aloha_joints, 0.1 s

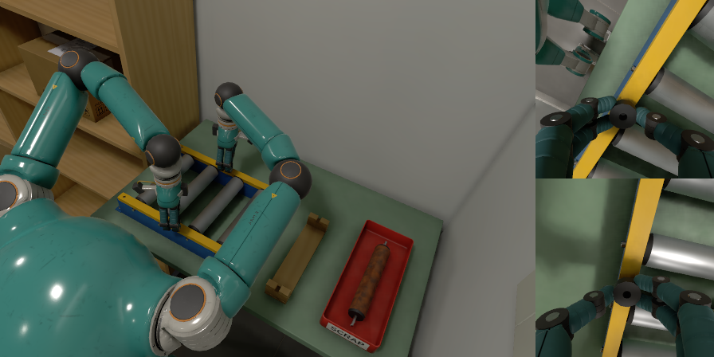R joints 131 37 -77 73 103 -96 -130, 558 9 93, -1 0 -100, -96 -26 1, 18, tips 0 -18 144, 12 18 146, -12 18 146. L joints 148 48 -86 128 -63 75 135, 308 7 93, 1 0 -100, 88 47 1, 19, tips 0 18 144, 12 -17 146, -12 -18 146. Torso joints 335. Base. Camera -118 -433 861, 64 29 -71, 49 -87 9
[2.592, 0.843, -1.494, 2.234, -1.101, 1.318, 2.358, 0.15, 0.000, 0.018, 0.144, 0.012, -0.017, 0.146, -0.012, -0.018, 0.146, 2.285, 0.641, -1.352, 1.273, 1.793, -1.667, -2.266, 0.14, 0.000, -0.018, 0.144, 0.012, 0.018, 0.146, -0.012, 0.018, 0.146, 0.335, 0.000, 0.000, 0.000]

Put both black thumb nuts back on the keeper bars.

[2.532, 0.833, -1.433, 2.236, -1.131, 1.364, 2.015, 0.03, 0.000, -0.007, 0.132, 0.012, 0.004, 0.136, -0.012, 0.003, 0.137, 2.287, 0.644, -1.358, 1.276, 1.798, -1.660, -1.890, 0.02, 0.000, 0.007, 0.132, 0.012, -0.003, 0.137, -0.012, -0.003, 0.137, 0.334, 0.000, 0.000, 0.000]
